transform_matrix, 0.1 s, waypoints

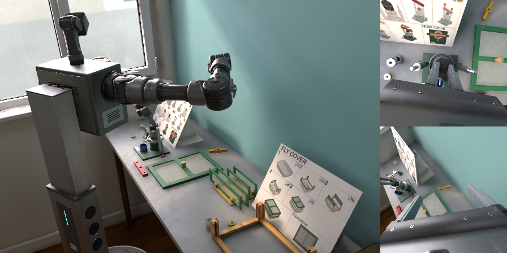R 524 -414 383, 55 38 -74, 57 -82 0, 110. L 486 16 174, 32 -25 -91, -60 -80 0, 21. Base. Camera -925 -1328 1002, 72 56 -41, 58 -81 -7
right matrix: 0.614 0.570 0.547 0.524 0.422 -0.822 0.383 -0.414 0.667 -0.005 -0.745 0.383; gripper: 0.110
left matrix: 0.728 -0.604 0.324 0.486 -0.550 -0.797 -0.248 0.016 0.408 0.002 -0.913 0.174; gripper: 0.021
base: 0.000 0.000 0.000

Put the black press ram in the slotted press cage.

right matrix: 0.611 0.576 0.543 0.524 0.427 -0.817 0.387 -0.413 0.667 -0.004 -0.745 0.383
left matrix: 0.733 -0.599 0.322 0.485 -0.548 -0.801 -0.241 0.017 0.402 0.001 -0.916 0.169; gripper: 0.012
